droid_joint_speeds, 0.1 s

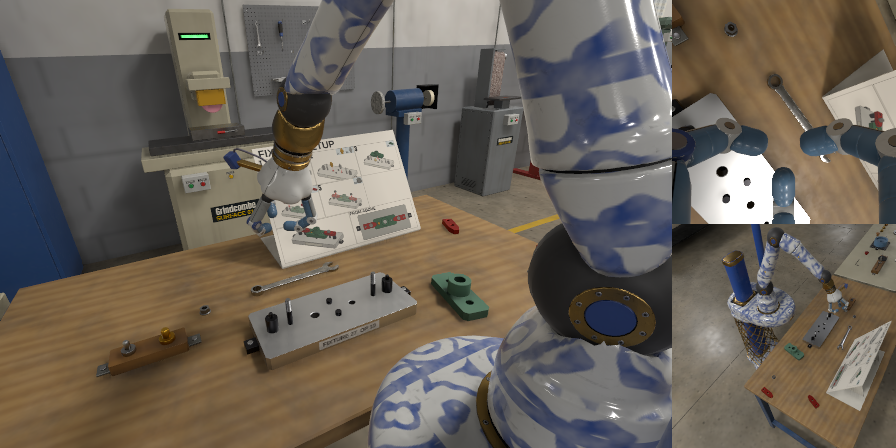R joints -30 14 -15 120 11 20 68, 527 143 182, 43 14 -89, 46 -88 9, 28, tips 0 -22 133, 19 11 132, -19 11 132. Torso joints 581. Base. Camera -61 296 449, 83 -39 -41, -44 -90 -4

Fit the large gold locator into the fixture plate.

[-0.34, 0.38, 0.64, -0.17, -0.63, -0.53, 1.14, 0.80, 0.000, 0.000, 0.000, 0.000, 0.000, 0.000, 0.000, 0.000, 0.000, 0.006, 0.000, 0.000, 0.00]
